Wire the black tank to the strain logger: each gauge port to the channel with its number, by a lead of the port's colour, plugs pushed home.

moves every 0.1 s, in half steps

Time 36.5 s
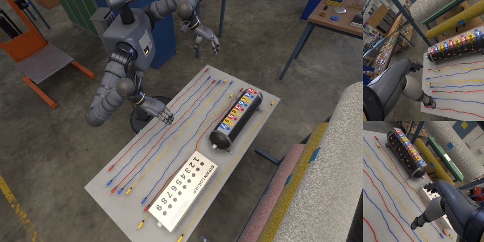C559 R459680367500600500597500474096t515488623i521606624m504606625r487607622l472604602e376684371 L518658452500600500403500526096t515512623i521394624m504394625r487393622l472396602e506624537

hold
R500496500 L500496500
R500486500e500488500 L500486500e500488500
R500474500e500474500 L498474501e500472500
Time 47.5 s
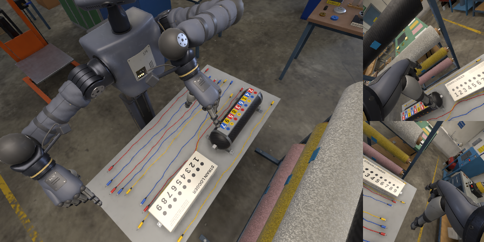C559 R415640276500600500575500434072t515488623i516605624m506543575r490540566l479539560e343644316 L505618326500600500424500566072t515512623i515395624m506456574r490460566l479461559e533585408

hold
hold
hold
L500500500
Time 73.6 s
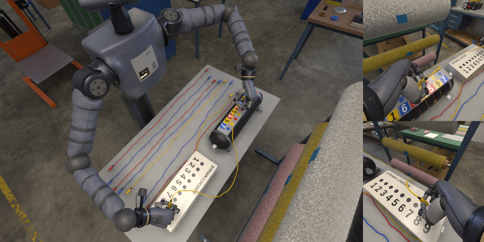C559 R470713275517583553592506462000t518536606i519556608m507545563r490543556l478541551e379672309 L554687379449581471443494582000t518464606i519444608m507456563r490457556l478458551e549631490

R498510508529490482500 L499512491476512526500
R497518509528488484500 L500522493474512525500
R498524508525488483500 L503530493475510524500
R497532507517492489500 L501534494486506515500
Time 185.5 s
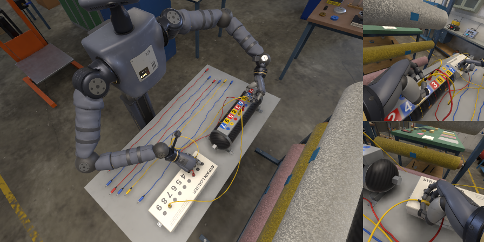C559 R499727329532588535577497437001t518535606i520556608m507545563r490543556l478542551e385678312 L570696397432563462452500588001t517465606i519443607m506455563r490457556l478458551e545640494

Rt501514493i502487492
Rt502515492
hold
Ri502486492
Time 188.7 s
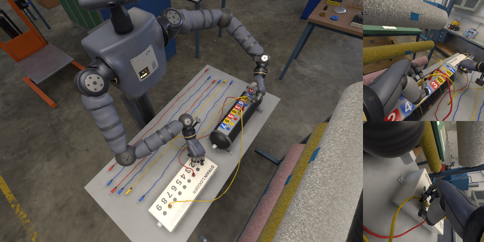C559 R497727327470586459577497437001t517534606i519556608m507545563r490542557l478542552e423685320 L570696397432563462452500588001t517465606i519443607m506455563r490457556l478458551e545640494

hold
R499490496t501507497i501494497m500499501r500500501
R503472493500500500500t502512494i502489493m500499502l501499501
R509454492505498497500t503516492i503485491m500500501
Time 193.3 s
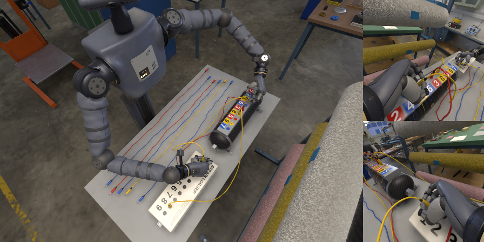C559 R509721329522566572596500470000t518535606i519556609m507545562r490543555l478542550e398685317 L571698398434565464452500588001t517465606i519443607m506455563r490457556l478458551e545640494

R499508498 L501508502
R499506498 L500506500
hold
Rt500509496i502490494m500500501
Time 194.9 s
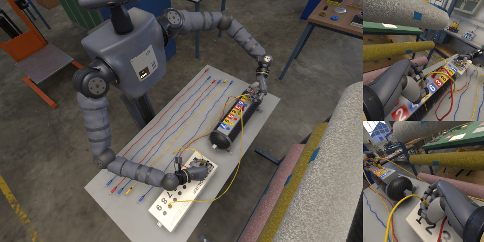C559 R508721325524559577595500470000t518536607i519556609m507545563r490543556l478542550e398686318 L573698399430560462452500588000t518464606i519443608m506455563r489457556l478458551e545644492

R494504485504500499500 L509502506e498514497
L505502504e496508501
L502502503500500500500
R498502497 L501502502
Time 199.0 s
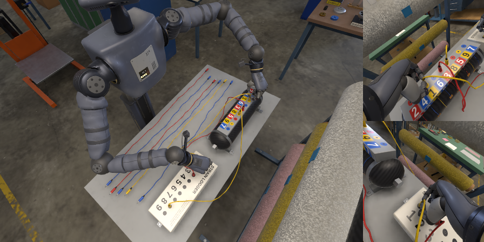C559 R508720322508597525595500470000t517534607i519554608m507543574r490540566l479539560e401680311 L575696401477596488452500588000t517465606i519446609m507457574r490460566l479461560e544632499

Rt501506497m500500497r500500497 L505502504t502487493i503512492m500500497r500500497l500500497
R497504499t501506498i501495498l500500497 L502506503t502482490i503515489l501500497
R497510499t500507497i501494497m500500497r500501498 L501510502m500500497r500500497
R497514499r500501498l501501498 L498514501m500500497r500500497l501499498
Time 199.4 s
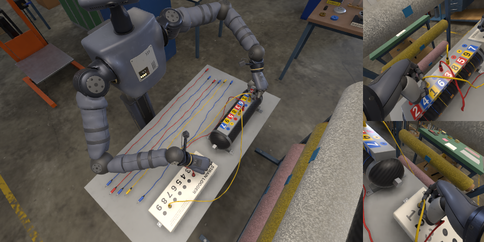C559 R508720322508597525595499470000t518536606i519554608m507543571r490540563l478539557e400680311 L576696401477596487452500587000t518464606i519447608m507456571r490460563l479461557e544632499

R498518501t500508496i501493496m500500498r500501498l501501498 L498520501m500500497l501499498
R501522502t501509496m500501498r500501498 L500524500i503516489m500500497r500500497l500500498
R501526502i502492496l500500498 L499528498m500500497r500499497l500500498
R499526503 L498528501
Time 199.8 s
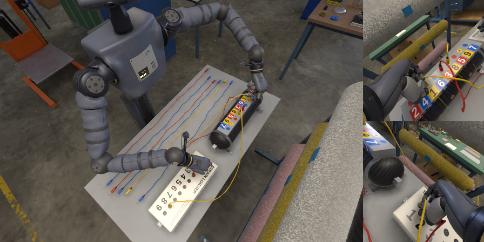C559 R508721322509597524595499470000t518536605i519554607m507544568r490541561l479540555e400680311 L576697401478597487452501587000t517464605i519447608m507456567r490460560l479460554e544633499

R498526504t501510496i502490495m500500499r499500499l500500499 L495532503503502501500m500500497r500499497l500499498
R499528506 L498534504
R498530504t500511496i500489495m500500498r500500498l500501499 L499534506
R499530503 L499532503i503516490m500499498r500499499l500499498
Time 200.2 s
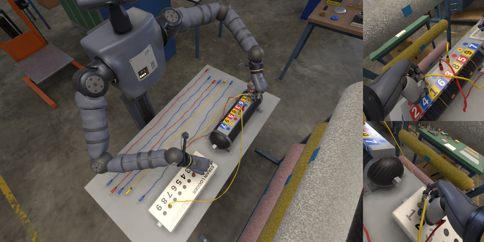C559 R508722322510596524595498470000t518536604i520555607m507544567r490541560l478540554e400681312 L576698401478597487452501588000t517464605i519446607m507456564r490459557l478459552e544634499

R498530501t501512495i501488494 L498528501
R499530498
Rt502514494i503487493m500500499r500501499l500500499 Lr500499499
hold
hold
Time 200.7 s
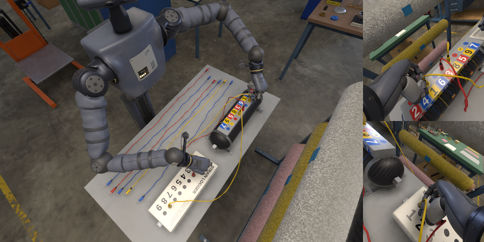C559 R508722322510596524595498470000t518536604i519555606m507544565r490542558l478541553e400681311 L577699401478597486452502588000t517464605i519446607m507455563r490458556l478458551e544634498

R500518500t501513495i502488494 L500514500t502486495i502513494m500500501r500499500l500500501
R500506500t501505499i501497498m500500502r500498503l500500502 L502506499t500500507i499497506m500501505r500501504
R500504500t500496503i499507500m500500505r500499503l501498505 L503504501t498520514i496477512m500502508r500502508l501503505
R501502502t499493502i498511501m499500506r500498507l500499504 L501506502t498525513i496467512m500500507r500501506l501503508
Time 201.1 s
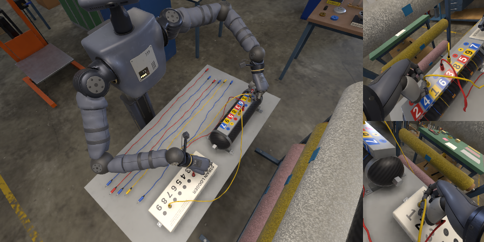C559 R508722322508597524595500470000t518536605i519555606m507544567r490541560l478540554e400681311 L577697401478597487452500588001t517465610i518442614m507457567r490459560l478459552e544633499

R502500499t499491503i498512502m499500506 L498508501t496529510i497469507m499500506r500501503
R501496497t500494501i499506501m500500502r500499505l500500502 L504496499i499485502m499500505r500500502
R497486492t500498500i500501500m500500502r500500502 L508486504i500496500m500500503r500500502
R494478487m500500502 L508478509t499502500r500500502
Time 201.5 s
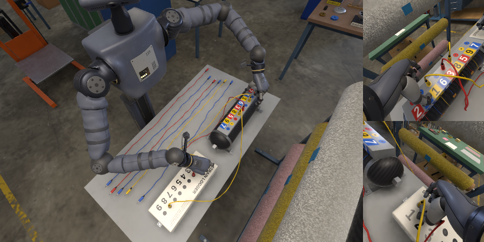C559 R508720321508597525595500470012t518528607i518566608m506544572r490540566l478540558e400680311 L578697402477597488452500588044t513494620i515412621m506457574r490459564l478461559e544633499

R486466483i500499500l501500501 L510466515r500500502
R476458480 L510458522
R458456473495502503500l500500501 L504460538504496495500t502500500
R437460468490508507500 L498470557508492490500
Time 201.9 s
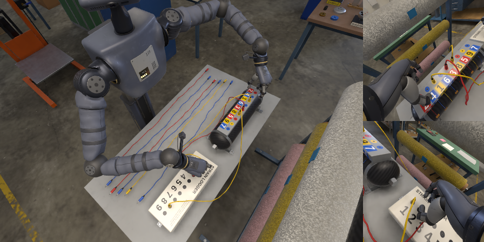C559 R502712316507597523595500469011t517528607i518565608m506544574r490540566l479540559e395675307 L580689407479597489451499587044t513494620i515413621m506456574r490459566l479461559e542630503

R419472466485510510500 L494482569510488486500
R408484464482512510500 L490496574513488484500
R406494462482514510500 L489512576516488484500
R406502462481514511500 L490522577516488484500
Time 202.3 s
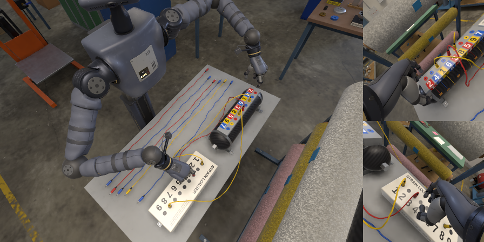C559 R482708308502599510592502460011t517528607i518565608m506544574r490540566l478540559e379666304 L579688423491600497443498582044t515494620i515413621m506456574r490459566l479461559e533623514

R409508463481512511500 L491530576513486484500
R409512463482512512500 L491536576513486484500
R409518463480514514500 L489542576515488483500
R411522462479514512500 L490548574516488482500e471486522
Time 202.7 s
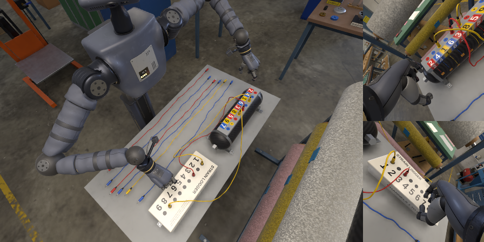C559 R464710300495600497588503452011t517528607i518565608m506544574r490540566l478540559e364653304 L578694438502600506436497576044t515494620i515413621m506456574r490459566l479461559e525616521

R412528463479514512500 L491554572516486482500
R414532462479516512500 L492556571516486482500
R416538463479516512500 L492564571516486482500
R420544465477516513500 L493572568515484480500
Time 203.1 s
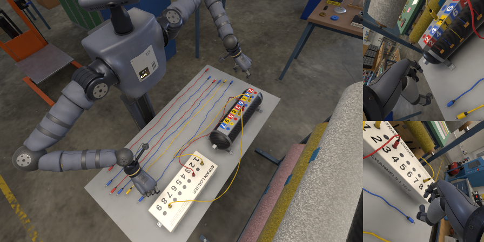C559 R442717290484597481580502440011t517528607i518565608m506544574r490540566l478540559e355640304 L576708457516597520427498568044t515494620i515413621m506456574r490459566l479461559e521615523

R427552468477514513500 L493578561515484480500
R438560470479514512500 L496580551515488483500
R455566477485510510500e497540517 L499578537511492488500
R473564485492506506500 L499572523506494491500
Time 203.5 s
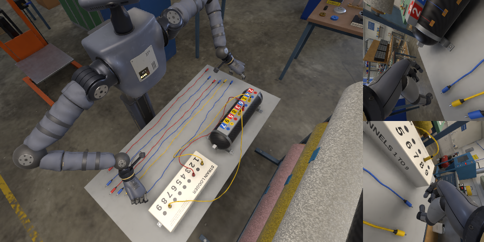C559 R428730283474591469574499433011t517528607i518565608m506544574r490540566l478540559e353643307 L575726469525592531421501561044t515494620i515413621m506456574r490459566l479461559e526621520

R486554490 L500558510
R493544497 L499542506
R498524501 L499522503
hold
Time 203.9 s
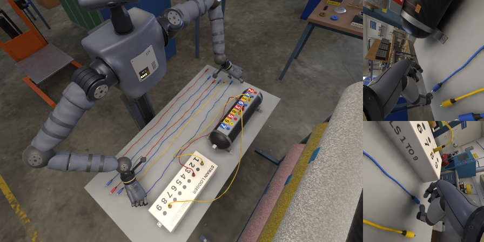C559 R426739282472591468573499432011t517528607i518565608m506544574r490540566l478540559e354650310 L575735471526591533420502560044t515494620i515413621m506456574r490459566l479461559e531626516

R502500499
hold
L499500498
L495506493
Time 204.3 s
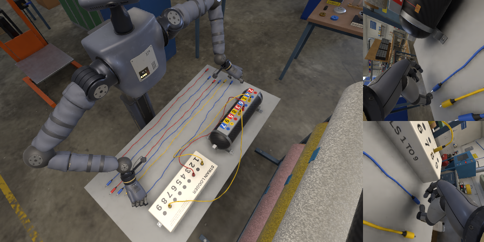C559 R426739282472591468573499432011t517528607i518565608m506544574r490540566l478540559e354651310 L575735471526591533420502560044t515494620i515413621m506456574r490459566l479461559e531626516

L490514490
L490518490
L490518490
L495516493
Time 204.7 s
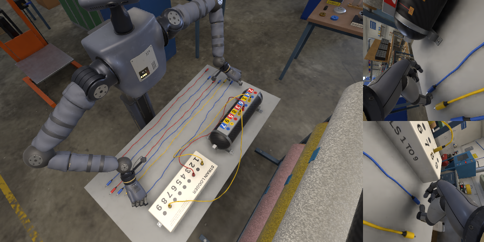C559 R427739282473591468573498432011t517528607i518565608m506544574r490540566l478540559e354651310 L573739468526591533420502560044t515494620i515413621m506456574r490459566l479461559e533629513

L499514498
L499514498
L502512499
L507506495
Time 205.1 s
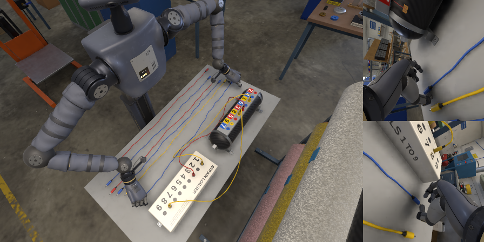C559 R426739282473591468573498432011t517528607i518565608m506544574r490540566l478540559e354651310 L572741468526591533420502560044t515494620i515413621m506456574r490459566l479461559e534631512

L512502492
L517502489
L515502490t501499500
R500500500 L508502494
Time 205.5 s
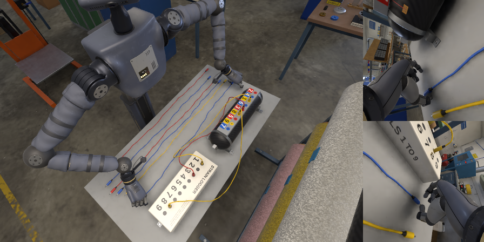C559 R426739282473591468573498432011t517528607i518565608m506544574r490540566l478540559e354651310 L575742466526591533420501560045t514494620i515413621m506456574r490459566l479461559e535632511

hold
hold
Lt502499499
L500502500500498500500t502497497i500504494
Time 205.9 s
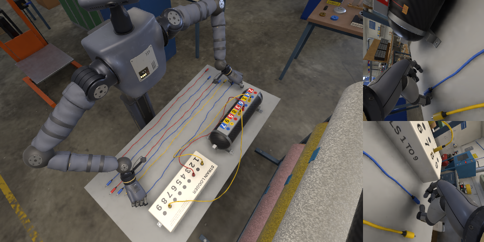C559 R426739282473591468573498432011t517528607i518565608m506544574r490540566l478540559e354650310 L575742466526591533420501559044t514494620i515413621m506456574r490459566l479461559e535632511

R501502502 L498502504500492500500t502490489i501512487
R501504502 L493500507500484500500t502488487i501511488
R501504502 L491498508502480499500t501490490i501510493
R502504503 L491498508502482499500t501492495i501508498
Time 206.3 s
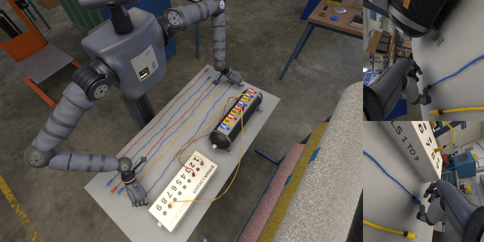C559 R427740282473591468573498432011t517528607i518565608m506544574r490540566l478540559e354651310 L574742467522590536413501550024t516481607i516427608m506456574r490459566l479461559e536633510

R502504503 L493502507500490500500t502489499i501505500
R502504503 L497504507t501491500i501505500
R501506502498500501500 L497504507t500499500i500501499
R501506502 L497506507t500501499i501507498m500500498r500500499l500500499
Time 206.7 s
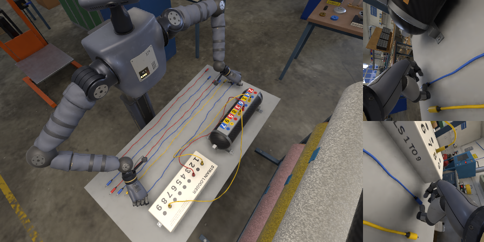C559 R427741283472590468573498432011t517528607i518565608m506544574r490540566l478540559e354653311 L573742469521591537412501547014t517473606i517432607m506456574r490459566l479461559e536633510

R502504503 L495508506t500496498i502511496m500500497r500500497l501500497
R502504503 L496506505t501490496i503514494m500500497
R504504502 L498504504t501492497i502509497m500500497r500500497l501499497
R502504503 L495502503t500502502i498493504m500500502r500500502l500500502
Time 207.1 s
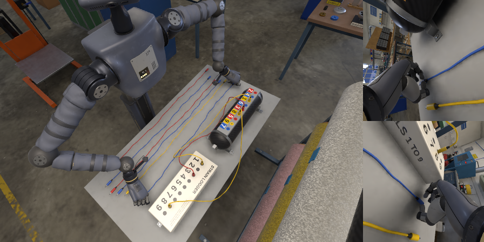C559 R428742283472590468573498432011t517528607i518565608m506544574r490540566l478540559e354654311 L572743470521591537412501547000t518466603i520446602m507456571r490459563l479461556e535634510

R501506502 L495500503t500506503m500500504r500500502
R501506502 L495500503t500506504i498491504l500500503
R501504502 L494500502t500502501r500500502
R501506502 L494500502l500500501
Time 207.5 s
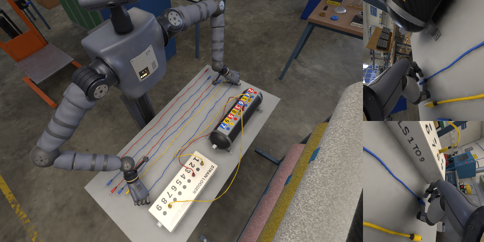C559 R428743284472590468573498432011t517528607i518565608m506544574r490540566l478540559e355656312 L571743470521590537412501547011t518471606i518435608m507456575r490460566l479461559e535633510

R501510502 L497504502
R501512502 L497506502
R500512500 L497506502
R500508500 L495506503e507500493
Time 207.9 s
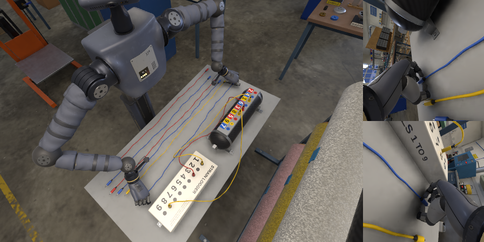C559 R428745284472590468573498432011t517528606i518565608m506544574r490540566l478540559e355658313 L570745471521591537412501547010t518471606i518435608m507456575r490460566l479461560e535634510

R500506500
hold
Rt501501500
hold
Rt500504500i500496500 L502500499500502500500t500496500i500504500
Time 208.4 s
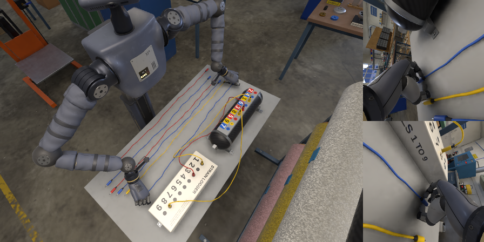C559 R428745284472590468573498432011t517529606i518565607m506544574r490540566l478540559e355658313 L570745471521591537412502547010t518471606i518435608m507456575r490460566l479461560e536634509

R498504501t500505501 L503500498500514500500t500495500i500505500
R498502501i500496501 L505500497500526500500
R498500501i501496501 L502500499500520500500i501505500
Ri501496501 L500500500500508500500i501505500
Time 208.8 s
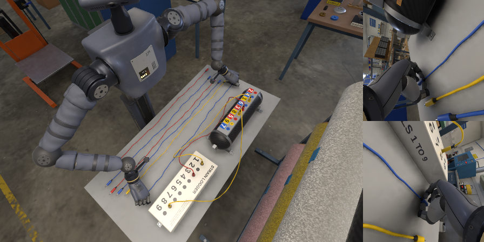C559 R428745284472590468573498432004t517533607i518561608m506544574r490540566l478540559e355658313 L571745471526591534418501557004t518467606i518440607m507456575r490460566l479461560e535632511

Rt501502500i501495500 Lt500499500
Rt500502500i500495500 Lt500502500i499500500
Rt501499499i500499499 Lt500499499i500501499m500500498r500500498l500500499
Rt501501498i500498498m500500499r500500498l501500499 Lt500497498i500502498m500500497r500500497l501500497
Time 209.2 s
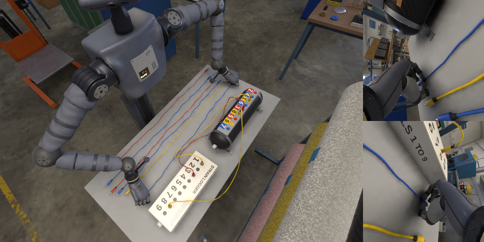C559 R428745284472590468573498432002t517534607i518558608m506544574r490540566l478540559e355658313 L571745471526591533419501559003t517467606i518442607m507456574r490460566l479461559e535632511

Rt501504497i501496497m500500497r500500497l501500497 Lt501496498i501504498m500500497
R500500500t501508496i501493496 L500498500t501493496i502508496m500500497r500500497l501500497
R500496500t500505498i500496498m500500497r500500497 L502496499t500495498i501506497m500500497r500500497l500500497
R503484498t500505498i501494498m500500497r500500497l500500498 L503488498m500500497
